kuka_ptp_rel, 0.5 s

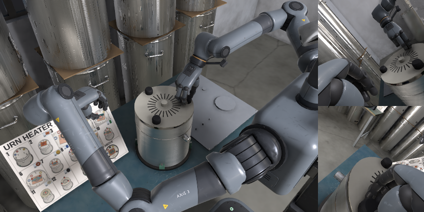R joints 93 63 -79 126 111 -47 -14, 430 32 285, -1 -1 -100, -3 100 -1, 24, tips 16 26 123, 25 67 124, 6 67 123, -13 41 59. L joints 26 63 16 92 116 -99 -48, 522 366 373, 10 -33 -94, -26 90 -35, 20, tips 17 -29 123, 25 -65 125, 6 -65 124, -14 -66 121. Torso joints 625. Base. Camera -51 625 991, 52 -48 -70, -67 -74 0

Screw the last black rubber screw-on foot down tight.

R: PTP_REL {A1 6.02, A2 1.34, A3 -11.27, A4 12.58, A5 -45.09, A6 -5.56, A7 74.80}
R: GRIP(9.2)
R: SET_ring({ring_x -0.1, ring_y 0.9, ring_z -1.5})
L: PTP_REL {A1 -0.02, A2 0.01, A3 -0.01, A4 0.17, A5 -0.01, A6 0.07, A7 0.11}
L: GRIP(20.1)
